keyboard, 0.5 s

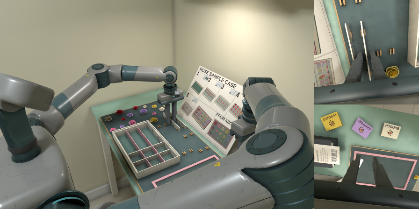R 264 554 583, 0 100 0, -89 0 -46, 34. L 41 693 1056, 0 100 0, -89 0 -45, 22. Base. Camera 727, -2 49 87, 100 5 0

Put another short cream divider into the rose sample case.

L> x22
